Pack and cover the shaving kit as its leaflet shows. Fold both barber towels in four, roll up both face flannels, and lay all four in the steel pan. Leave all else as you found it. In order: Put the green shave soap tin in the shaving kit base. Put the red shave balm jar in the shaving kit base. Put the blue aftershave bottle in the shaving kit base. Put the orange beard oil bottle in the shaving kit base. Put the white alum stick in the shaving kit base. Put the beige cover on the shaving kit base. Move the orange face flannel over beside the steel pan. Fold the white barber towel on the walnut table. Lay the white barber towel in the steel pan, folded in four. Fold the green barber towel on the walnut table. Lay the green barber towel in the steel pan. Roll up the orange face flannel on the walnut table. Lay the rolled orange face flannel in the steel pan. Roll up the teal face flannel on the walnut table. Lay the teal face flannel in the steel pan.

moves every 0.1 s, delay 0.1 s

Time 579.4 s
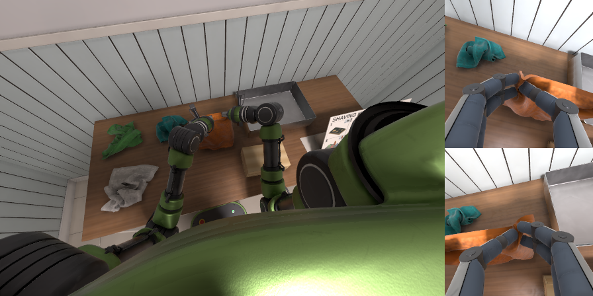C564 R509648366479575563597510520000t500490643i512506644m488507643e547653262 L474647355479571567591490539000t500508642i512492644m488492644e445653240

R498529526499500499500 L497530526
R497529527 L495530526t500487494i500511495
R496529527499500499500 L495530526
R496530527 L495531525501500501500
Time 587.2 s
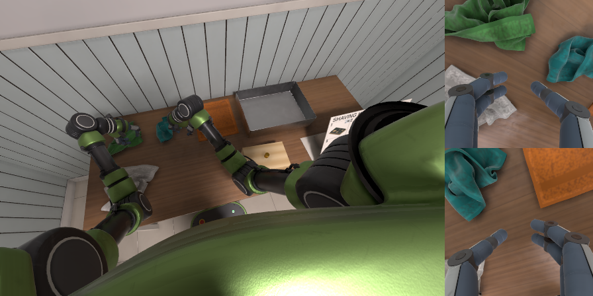C564 R447671352497600509600503495034t500474645i512525647m488526647e522646288 L384671344496599512580495560034t500526645i512475646m488475646e419645260

R460501456493502499500 L453500463492500498500
R464500460494502499500 L456500466492500498500
R469500465495502499500 L462500470493500498500
R478500474 L473500478494500499500
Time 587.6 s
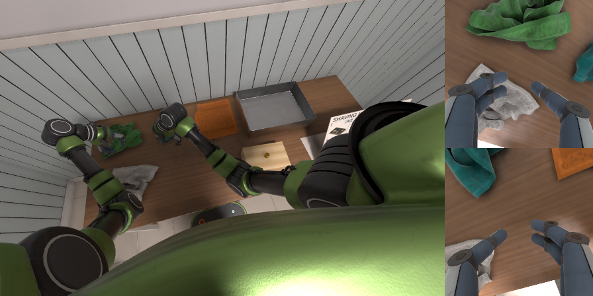C564 R436672340499600503600501493034t500474645i512525647m488526647e518645286 L371672334499600505580498561034t500526645i512475646m488475646e414643260

R486499483498501500500 L483499485
R493499491 L492499492
R498499495
hold
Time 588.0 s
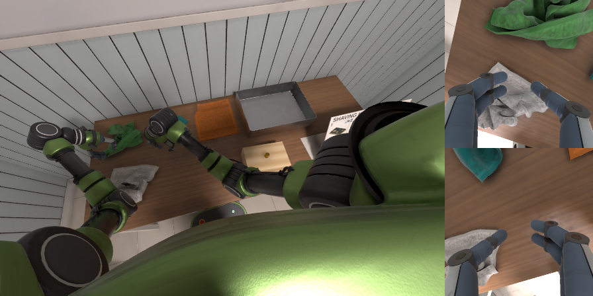C564 R430672333500600500600500492034t500474645i512525647m488526647e515644286 L363672328500600500580500561034t500526645i512475646m488475646e410642260

hold
hold
B500501500
B497507500
B493519500
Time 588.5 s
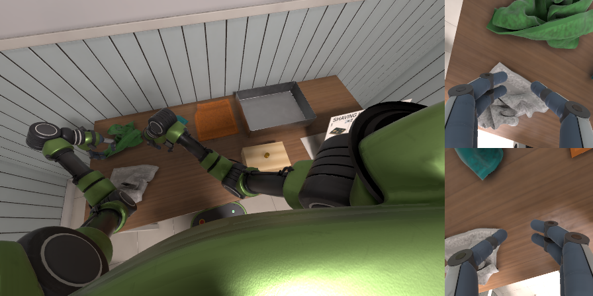C564 R429672333500600500600500492034t500474645i512525647m488526647e514644285 L363672328500600500580500561034t500526645i512475646m488475646e409641260

B487532499
B483542499
B480549499
B479553499
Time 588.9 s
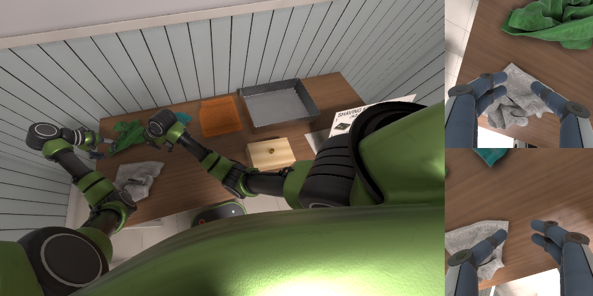C565 R428672332499600499600500492034t500474645i512525647m488526647e513644284 L362672327499600499580501561034t500526645i512475646m488475646e408642259

B479553499
B481548499
B484540499
B488529499
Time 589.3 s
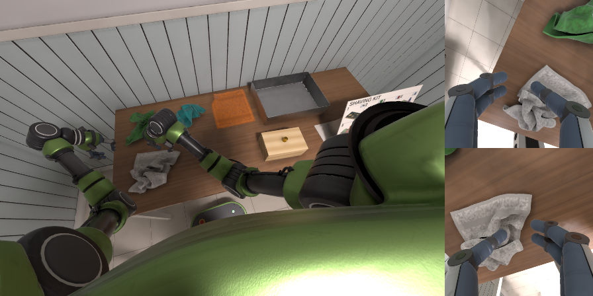C564 R430672334500600500600500492034t500474645i512525647m488526647e514644285 L363672328500600500580500561034t500526645i512475646m488475646e409642260

B493517500
hold
hold
hold
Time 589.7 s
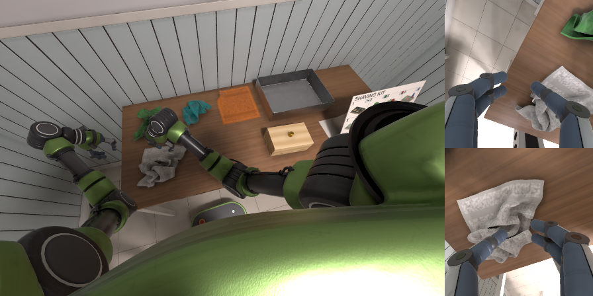C564 R430672334500600500600500492034t500474645i512525647m488526647e516644287 L364672329500600500580500561034t500526645i512475646m488475646e411642262

hold
hold
hold
hold
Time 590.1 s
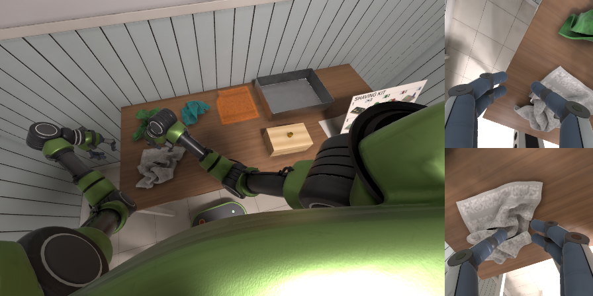C564 R429672333500600500600500492034t500474645i512525647m488526647e514644285 L363672328500600500580500561034t500526645i512475646m488475646e409641260

hold
hold
hold
hold
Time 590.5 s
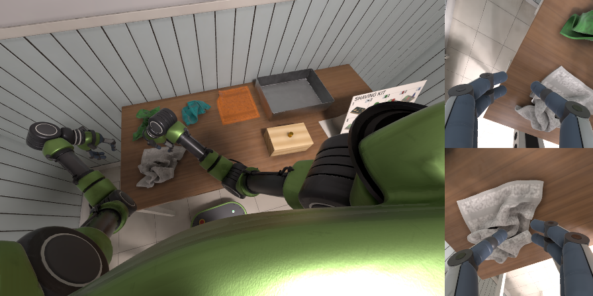C564 R429672333500600500600500492034t500474645i512525647m488526647e515644285 L363672328500600500580500561034t500526645i512475646m488475646e410641261

hold
R502500500 L503500500500501500500
R503503502 L506502502500502500500
R506508505500501500500 L513507506500506500500
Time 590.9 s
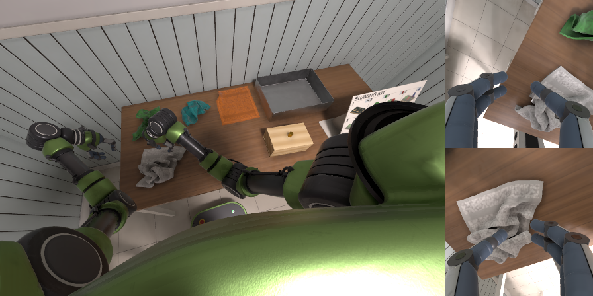C564 R429672333500600500600500492034t500474645i512525647m488526647e515644285 L363672328500600500580500561034t500526645i512475646m488475646e410641261

R509514508500502500500 L520513510500510500500
R511519511500503500500 L528519514500514500500
R513523514500503500500 L533523518500517500500
R515526516500504500500 L537526520500519500500
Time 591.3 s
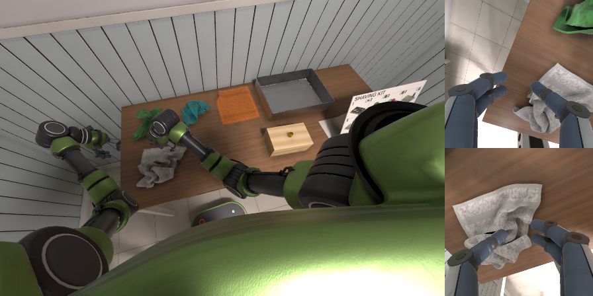C564 R432676336500600500599500490034t500474645i512525647m488526647e517645285 L369677331500600500586500551034t500526645i512475646m488475646e412642262

R516528517500504500500 L539527521500520500500
R516529517500504500500 L539528521501520500500
R516528517501504500500 L539527520501520500500
R514525516501503501500 L536525518501518500500
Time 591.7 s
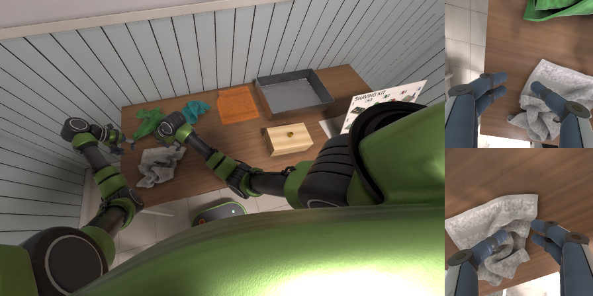C564 R436685341500600499599499486034t500474645i512525647m488526647e520646285 L380685338500600500595500532034t500526645i512475646m488475646e416642265

R512521513501503501500 L531521516500516500500
R509516509 L523515512500511500500
R506510506 L516509508500508500500
hold
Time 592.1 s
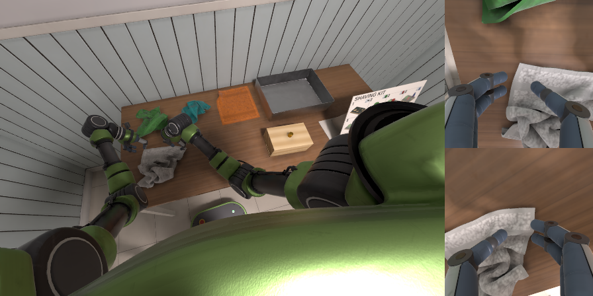C564 R439692345500600500599500483034t500474645i512525647m488526647e521647285 L389692343500600500599500516034t500526645i512475646m488475646e419642267

R503502501
L502500500
hold
hold
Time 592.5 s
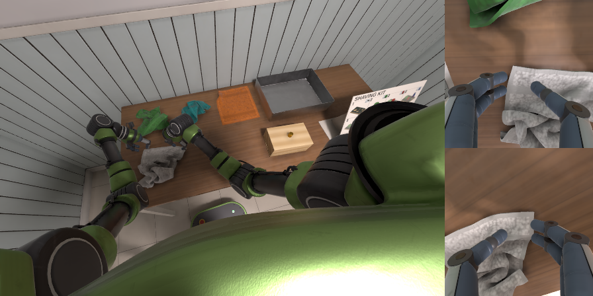C564 R440693346500600500598500483034t500474645i512525647m488526647e522647286 L391693344500600500599500513034t500526645i512475646m488475646e419642268

hold
L501499499
R501500499 L501500499
R500501499 L502501499
R500504498 L503504498
R500508498 L505507498
R500512498 L507511498
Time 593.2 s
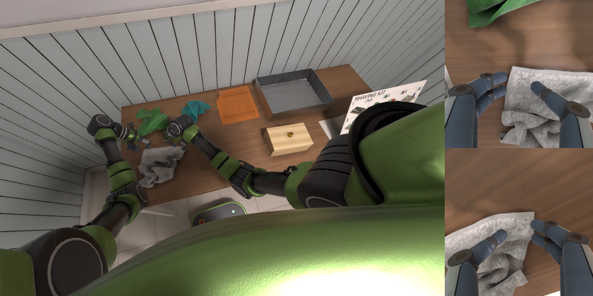C564 R440694346500600500598500483034t500474645i512525647m488526647e522647286 L391694344500600500599500513034t500526645i512475646m488475646e419642267

R500515497 L507514498
R499516498 L507516498
R500516498 L505516498
R500514499 L504515499
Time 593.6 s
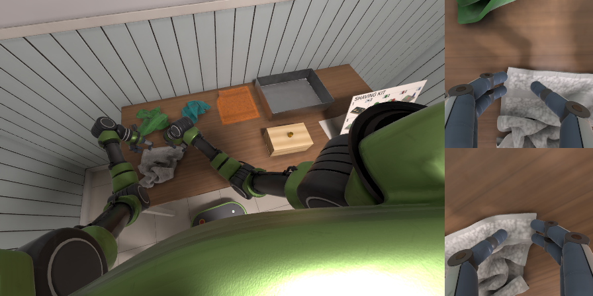C564 R439698345500600500598500483034t500474645i512525647m488526647e522647285 L393698343500600500599500513034t500526645i512475646m488475646e420643267

R501512499 L502513499
R501509499 L502509499
R501506499 L501506499
R501503499
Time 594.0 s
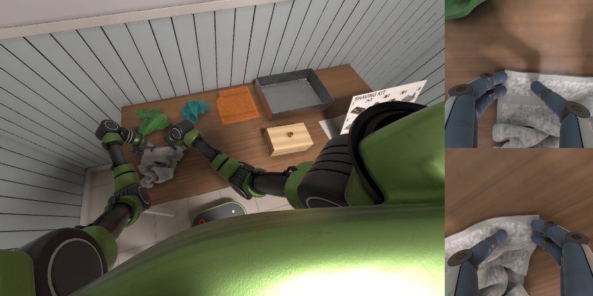C564 R439703345500600500598500483034t500474645i512525647m488526647e522647285 L393703343500600500599500513034t500526645i512475646m488475646e420643266

R501502499 L501502499
hold
Lt500500501
Rt500499501 Li500500501
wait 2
Rt500504499i500497499m500497499 Lt500496499i500503499m500503500
